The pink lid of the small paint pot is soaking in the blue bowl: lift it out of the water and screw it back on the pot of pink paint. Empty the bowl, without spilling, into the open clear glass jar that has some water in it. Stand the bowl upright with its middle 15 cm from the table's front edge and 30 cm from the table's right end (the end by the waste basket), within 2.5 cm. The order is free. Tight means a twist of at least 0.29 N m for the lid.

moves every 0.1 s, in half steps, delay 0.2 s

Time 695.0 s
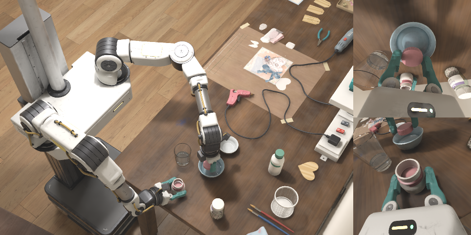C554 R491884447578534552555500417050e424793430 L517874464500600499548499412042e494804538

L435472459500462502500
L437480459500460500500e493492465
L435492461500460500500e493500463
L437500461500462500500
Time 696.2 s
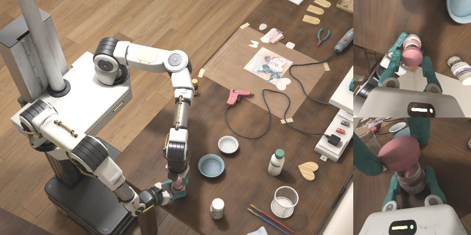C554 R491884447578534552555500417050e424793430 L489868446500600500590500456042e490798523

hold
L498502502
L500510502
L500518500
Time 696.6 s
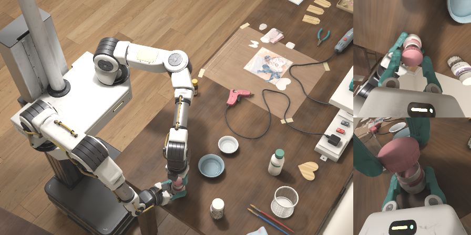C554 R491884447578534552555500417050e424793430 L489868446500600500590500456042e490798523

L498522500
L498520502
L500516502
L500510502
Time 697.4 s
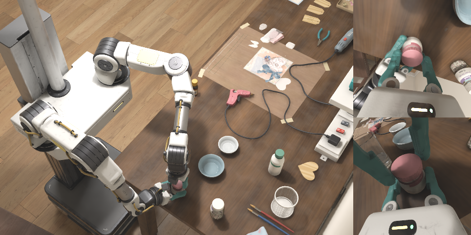C554 R491884447578534552555500417051e424793430 L489875446500600500590500456043e490801522

hold
hold
L498500502500514500500
L498504502500534500500
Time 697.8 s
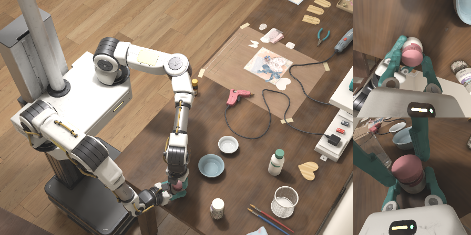C554 R491884447578534552555500417050e424793430 L489875446500600500590500456042e490801522

L498504502500568500500
L498504502500596500500
L500504500500610500500e502516504
L500502500500612500500
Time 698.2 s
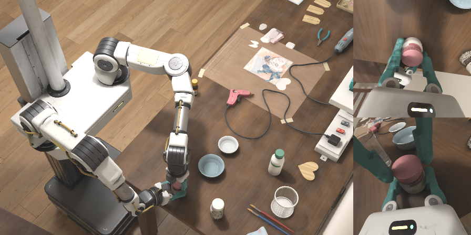C554 R491884447578535552555500417050e424793430 L489875446500600500571500430042e490802522

L498502500500614498500
L498502500498616498500
L498502500498616500500
L498502500500616500500
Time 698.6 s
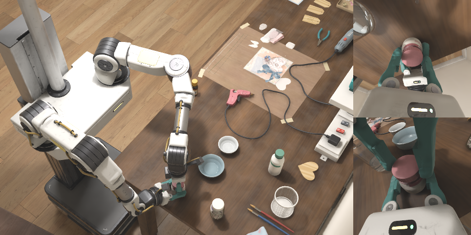C554 R491884447578534552555500417050e424793430 L489875446500600500503500400042e490804522

L498502500500614500500
R500498502500498498490 L498502500498614500500e502512504
L498502500498614500500
L498500500498614498500
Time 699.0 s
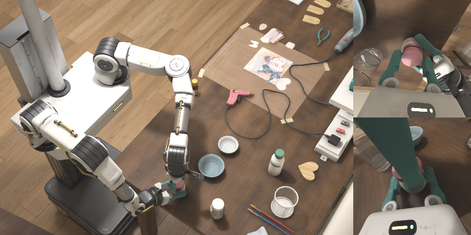C554 R491884447578534552555500417050e424793430 L489875446500600500431500428042e490804522

L498500500500614498500
L498500500500608500510
L500500500500572500500
hold
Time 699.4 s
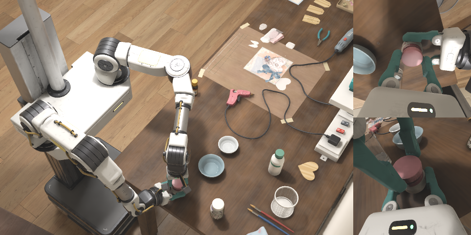C554 R491884447578534552555500417050e424793430 L489875446500600500400500498042e491805523

R500500502500500498500
L498500502500492500500
L498498502500454500500e500504500
L498498502500414500500
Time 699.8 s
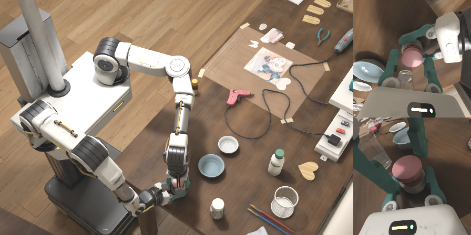C554 R491884447578534552556500417050e424793430 L489876446500600500402500519052e491805523

L498498500500390500500
L500498500500382500500
L500498502500382500500e500502500
L498498502500382500500
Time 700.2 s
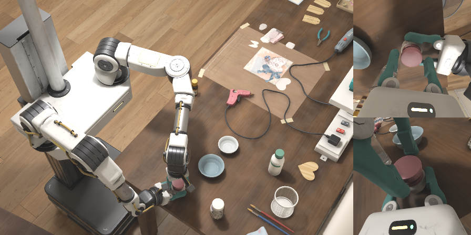C554 R491884447578534552556500417050e424793430 L489876446500600500408500462052e491805523

L498500502500382500500
L498500500500382500500
L498498500500384500500
L500498502500390500500
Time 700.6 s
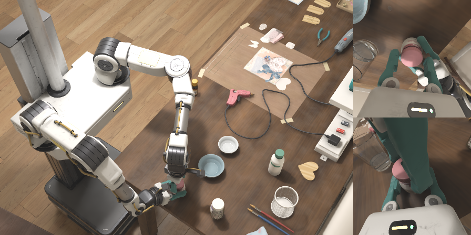C554 R491884447578534552556500417050e424793430 L489876446500600500464500407052e491805522

L500502502500426500500
L500506502
hold
L498502502
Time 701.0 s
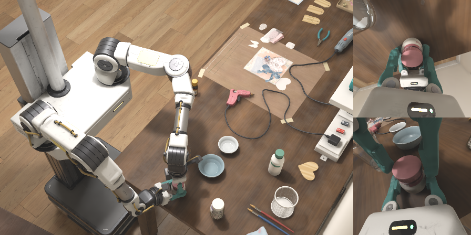C554 R491884447578535552556500417050e424793430 L489876446500600500525500403052e490803522

hold
L498498500500500500483
hold
hold
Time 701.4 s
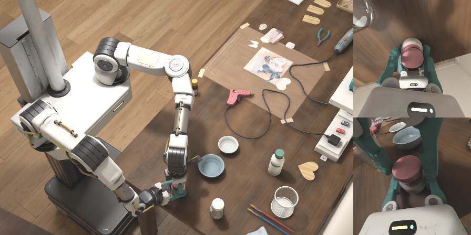C554 R491884447578534552556500417050e424793430 L489877446500600500525500403052e490804522

hold
hold
hold
L500498502498524500500
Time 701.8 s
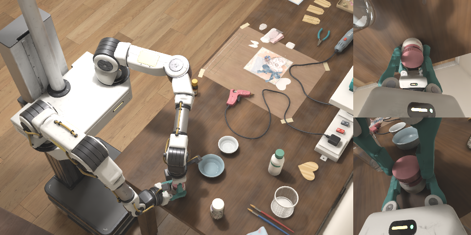C554 R491884447578535552555500417050e424793430 L489877446500600500526500403043e490804522

L500498502498568500500
L500498502500604498490e502512504
L500498500500616498500
L500498500498618500500
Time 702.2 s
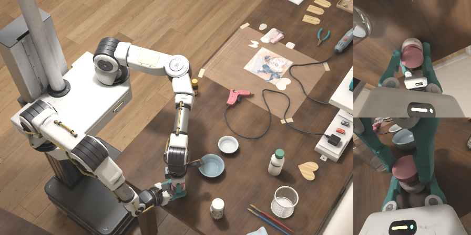C554 R491884447578534552555500417050e424793430 L489877446500600500486500401043e491805522

L498498500498620500500
L498498500498618500500
L498498500500612500500
L498498498500600500500
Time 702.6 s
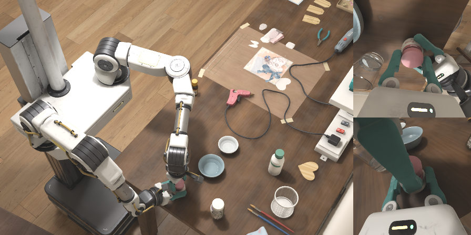C554 R491884447578534552555500417050e424793430 L489877446500600500425500434042e491805523

L498498498498588500500
L496498500498574500500
L494496500500562500500e500508500
L494496500500544500500
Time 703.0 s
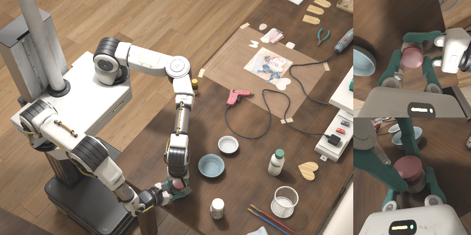C554 R491884447579534551555500416050e424793430 L490877446500600500400500494043e491806523

R498500504
hold
L496498500
hold
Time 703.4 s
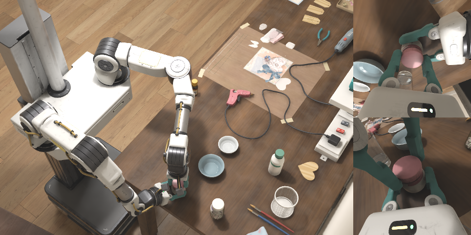C554 R491884447579534551554500416049e424793430 L489877446500600500402500518042e491807523

L496498500500504502512
hold
hold
hold
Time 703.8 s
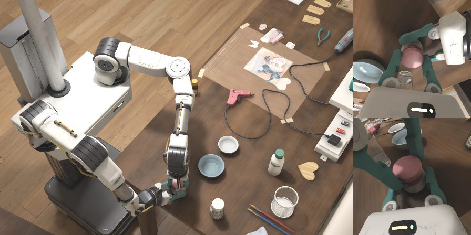C554 R491884447579534551554500416049e424793430 L489877446500600500402500518042e491807523

hold
hold
R500500502500500500512
hold
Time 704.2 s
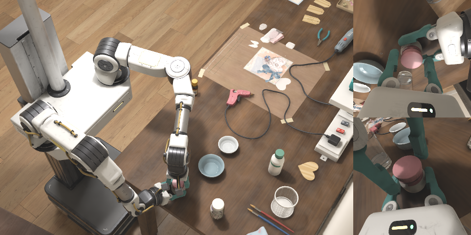C554 R491884447578534552556500417049e424793430 L489877446500600500402500519054e491807523

hold
hold
hold
hold
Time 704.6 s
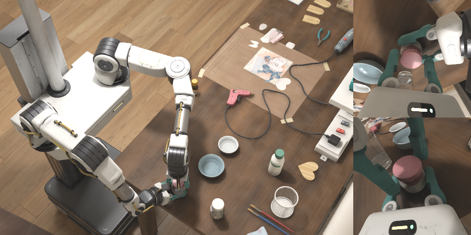C554 R491884447578535552556500417057e424793430 L489877446499600500402499519054e491807523

R498498500 L500496502
R498496500 L500488502
R494490498 L500476502498500500466
R490482495 L504458504
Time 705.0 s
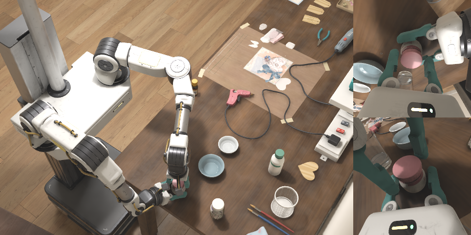C554 R491884447578535552556500417061e424793430 L489877446499600500402499519054e491807523

R485472493 L513448509494498502500
R479458488 L540460523485494509500
R477446486 L565480537475492514500
R479434486 L585490547471492518500
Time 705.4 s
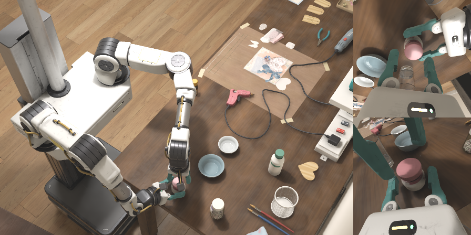C554 R489880446578534552556500417061e423790430 L491869447499600497402499519053e491803525

R483428491 L586492549468492520500
R486426495 L584492549468492520500
R494432498 L585494547469490518500
R498448500 L583496545469490518500
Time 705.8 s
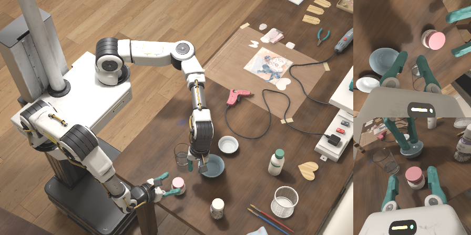C554 R485866443578534552555500417061e417775432 L510867457485595474402489514020e495809546

R500466500 L579500542469490518500
R498484502 L571510536469492518500
L562518529469492518500
R498498500 L550526522471492516500
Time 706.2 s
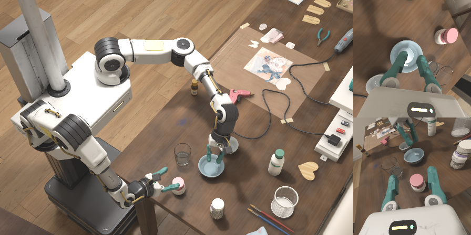C554 R485858443578535552555500417061e414770434 L524866465478587455403480511020e494815554

L539526515475492514500
L525522510483494509500
L513514507490496505500
L506504502
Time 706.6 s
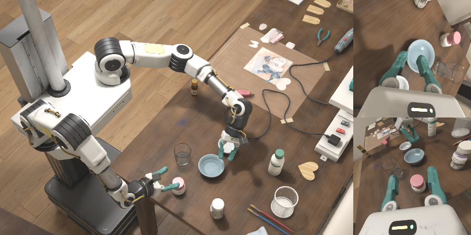C554 R485858443578534552556500417061e414770434 L535872469471573438405471510020e491826555

hold
L498498500
hold
hold
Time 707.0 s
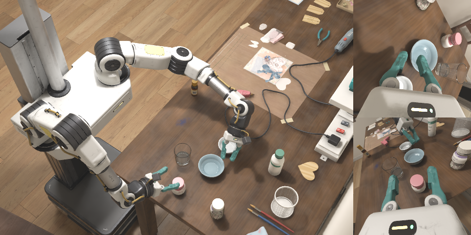C554 R485858443578534552556500417061e414770434 L536873469471571436405471510020e491827554

L496504498
L492512495
L489522491
L485530487
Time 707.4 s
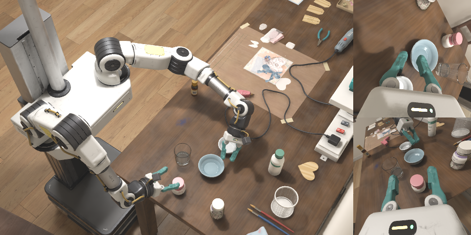C554 R485858443578534552556500417061e414770434 L535874469471571436405471510020e491827554

L485534485
L485534487
L487526491
L491518493
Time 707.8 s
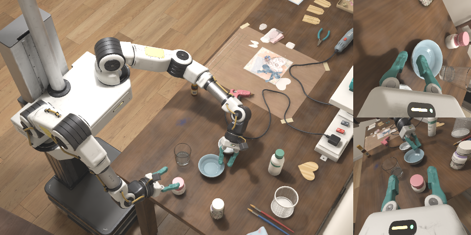C554 R485858443578534552556500417061e414770434 L533880467471571436405471510020e491830553

L494508496
L496504498
hold
L496500500500500500480
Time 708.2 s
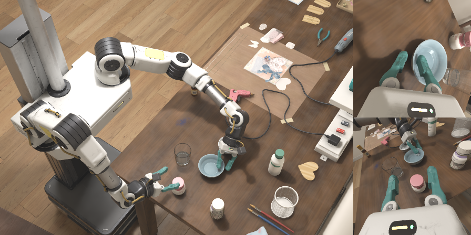C554 R485858443578534552556500417061e414770434 L532884465471571436405471510020e490832551

hold
hold
hold
hold
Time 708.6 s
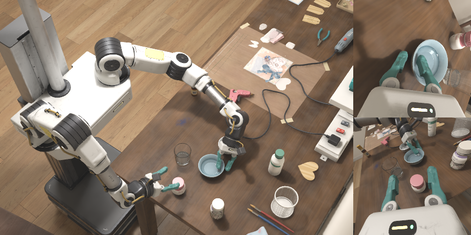C554 R485858443578534552556500417061e414770434 L532884465471571436405471510014e490832551

hold
hold
hold
hold
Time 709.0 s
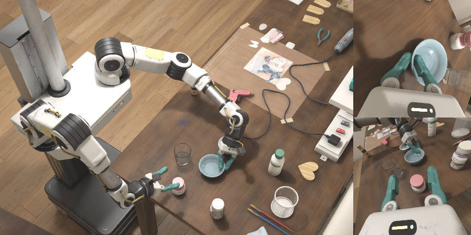C554 R485858443578534552556500417061e414770434 L532884465471571436405471510003e490832551

hold
hold
L498494500
L498488500
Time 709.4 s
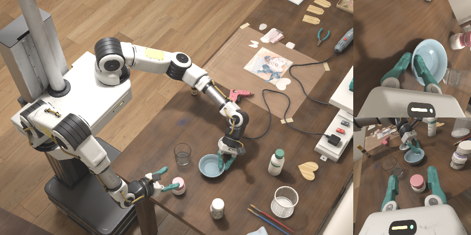C554 R485858443578534552556500417061e414770434 L532884465471571436405471510003e490832551

L498476502
L498464504
L499446508
L497434512498502500500
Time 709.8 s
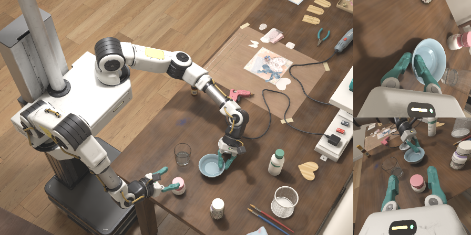C554 R485858443578534552556500417061e414770434 L532882465471571436405471510003e490831552

L496432522
L493440532
L495454544
L494466552e491496541
